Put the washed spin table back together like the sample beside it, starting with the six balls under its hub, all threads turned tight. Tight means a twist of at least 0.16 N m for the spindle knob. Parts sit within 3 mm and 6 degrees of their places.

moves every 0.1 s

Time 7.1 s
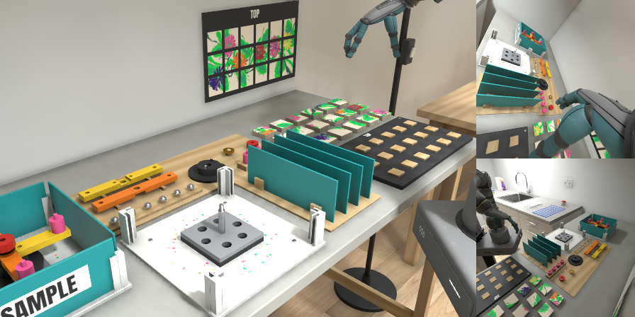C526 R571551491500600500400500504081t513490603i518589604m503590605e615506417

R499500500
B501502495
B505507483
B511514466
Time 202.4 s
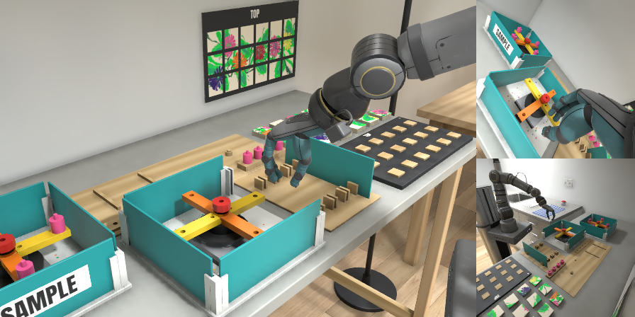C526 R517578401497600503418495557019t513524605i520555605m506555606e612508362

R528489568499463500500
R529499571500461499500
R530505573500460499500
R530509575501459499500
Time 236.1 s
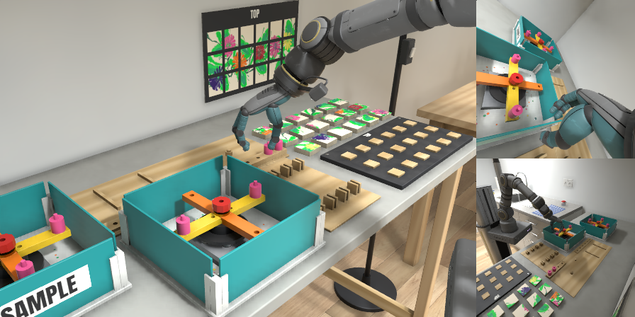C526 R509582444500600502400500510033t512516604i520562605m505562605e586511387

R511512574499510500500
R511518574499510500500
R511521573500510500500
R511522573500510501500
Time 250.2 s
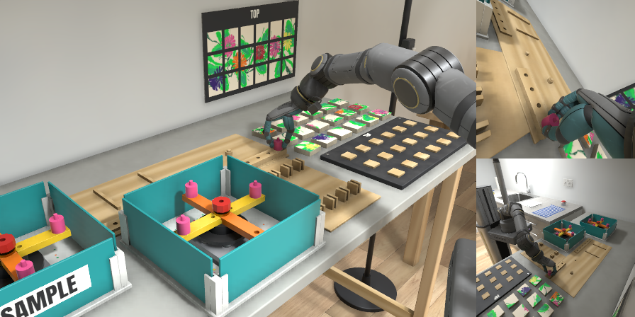C526 R524610506500600500407500536016t513525604i520554605m505552605e575548427

R500500500
R500495500t500510497
R500485499
R499473490500498500500e498484490
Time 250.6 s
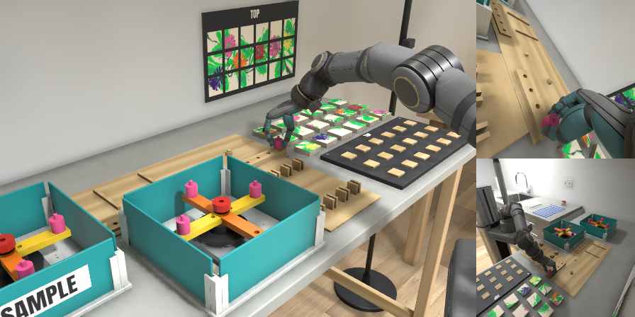C526 R524608506500600500407500536015t513525604i520554605m505552605e575548427

R496463475500495500500e496469479
R493461457500491500500
R491465442499488501500
R490472432499486501500i500495498
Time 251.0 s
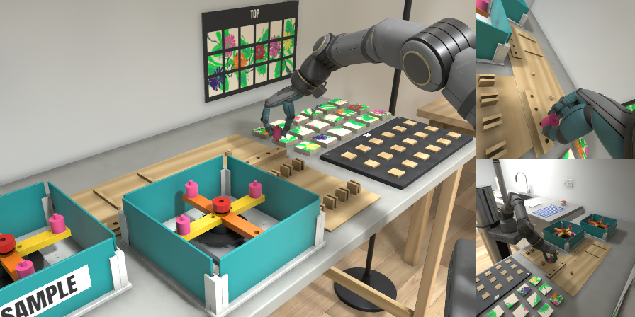C526 R522597493500600500404499527015t513525604i520554605m505552605e574536419

R489477427499485500500t500512497i499494498m500493497
R488479425499484500500t500513496m500492497
R488480425499484500500
R488480425499484500500
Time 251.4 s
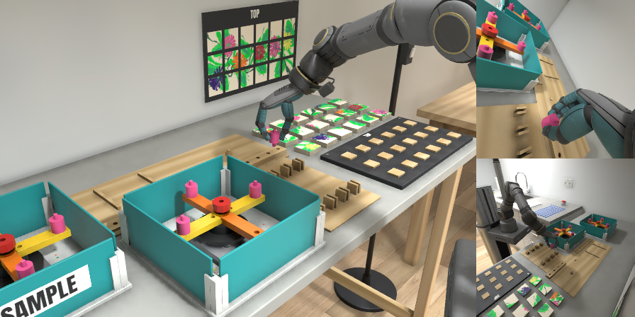C526 R519591473499600500401499513015t513525604i520553605m506552605e578522405

R488480425499484500500
R488480425499484500500
R488480425499483500500
R489480426499484500500
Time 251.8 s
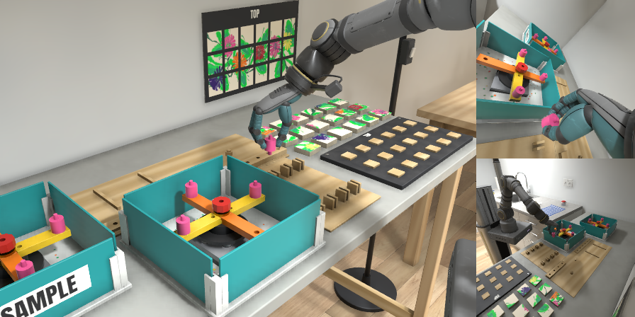C526 R514584446499600499400499494015t513525604i520553605m506552605e584514394

R489480426499484500500
R488482426499484500500
R488485425499484500500
R488493425499484500500
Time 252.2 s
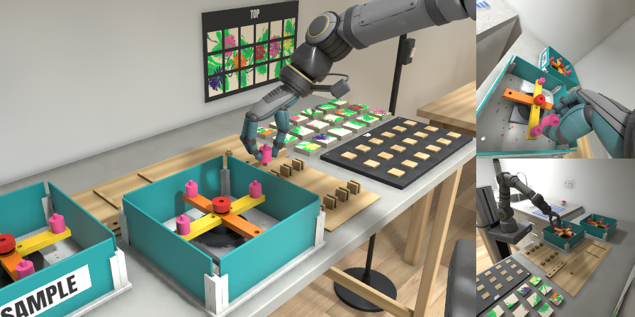C526 R510578423499600499403498476015t513525604i520553605m506552605e592509385

R488502426499484500500
R490517434499486500500
R492533447500488500500
R495541465500492500500
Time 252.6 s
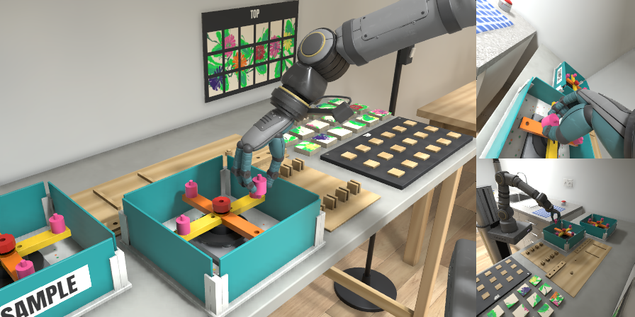C526 R507584402499600498408498462015t513525604i520553605m506552605e595508382

R497539481
R498529492
hold
R500507500
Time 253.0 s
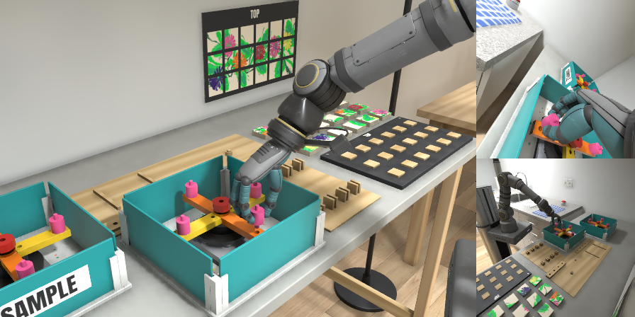C526 R506593399499600498408498460015t513525604i520553605m506552605e591509382

hold
hold
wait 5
R500502502501500499500
R499504503
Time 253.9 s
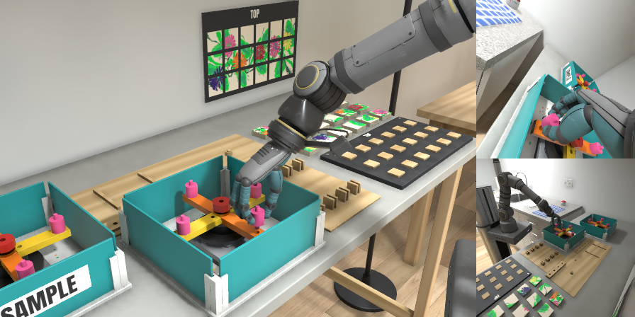C526 R506593399499600499408499460015t513525604i520553605m506552605e591509382

R499505503
R499504502501500499500
R500503501
R500503500
